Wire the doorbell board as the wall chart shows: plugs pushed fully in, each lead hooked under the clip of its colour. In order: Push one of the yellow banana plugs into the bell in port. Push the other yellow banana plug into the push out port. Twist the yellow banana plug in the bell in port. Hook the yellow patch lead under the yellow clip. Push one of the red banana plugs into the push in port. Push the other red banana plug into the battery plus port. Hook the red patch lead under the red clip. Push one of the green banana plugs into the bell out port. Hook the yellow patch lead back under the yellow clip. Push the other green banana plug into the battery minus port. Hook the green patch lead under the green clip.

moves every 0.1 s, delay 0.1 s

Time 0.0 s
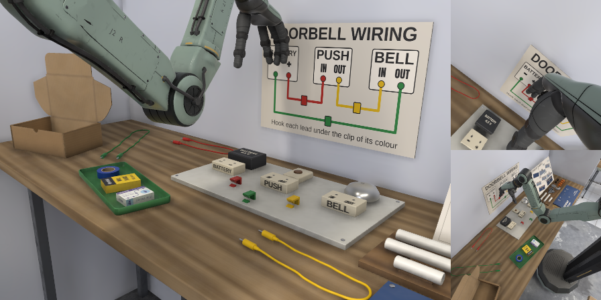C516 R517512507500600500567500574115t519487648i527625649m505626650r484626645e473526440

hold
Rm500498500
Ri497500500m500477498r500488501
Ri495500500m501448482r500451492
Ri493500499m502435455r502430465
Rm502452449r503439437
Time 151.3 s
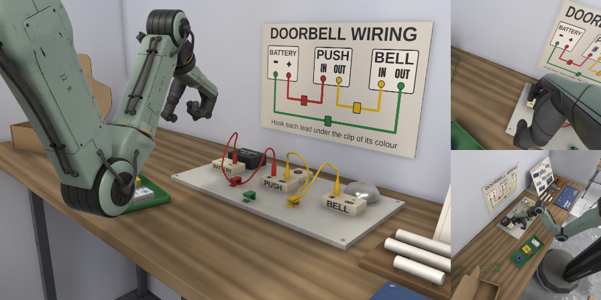C516 R470549495471594517572510569032t521521632i521592633m508552590r486548579e445557407

R460508528502500509500
R460510528501499509500
R461512528500498509500
R461513528498497509500
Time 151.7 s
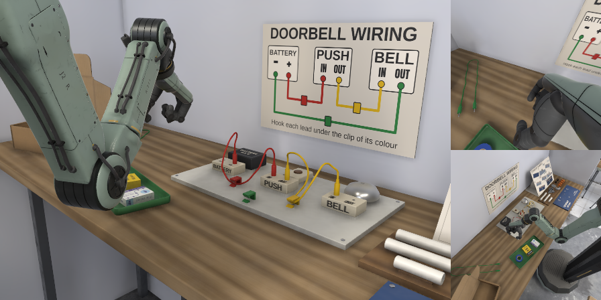C516 R452552508458589518569518570033t521521632i521592634m508552590r486548579e440556411

R462514528497496509500
R462515528496496509500
R462516528496496508500
R463517527496495507500
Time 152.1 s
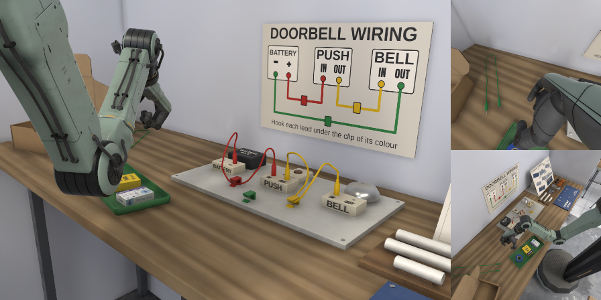C516 R432559521445583509561533572033t521521632i521592634m508552590r486548579e436552421

R467516524496496507500
R472514520497497507500
R478511516498497505500
R483509512498498504500
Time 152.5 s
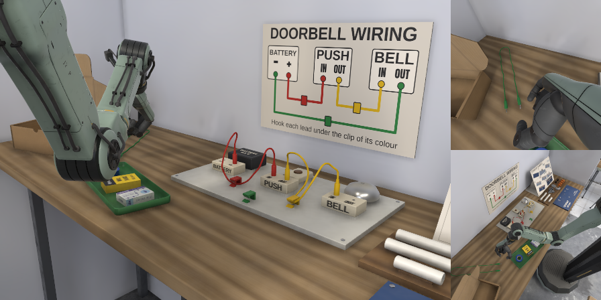C516 R419565529437578501553542573033t521521632i521592634m508552590r486548579e434549426

R491505507
hold
hold
hold
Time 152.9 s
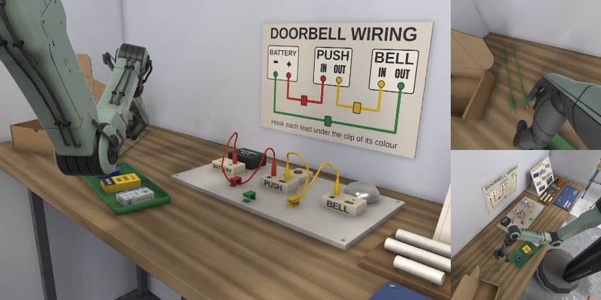C516 R416567532435576499551544573033t521521632i521592634m508552590r486548579e433548429

hold
R495503513499498499500
R490507526497497498500
R488511534496497497500
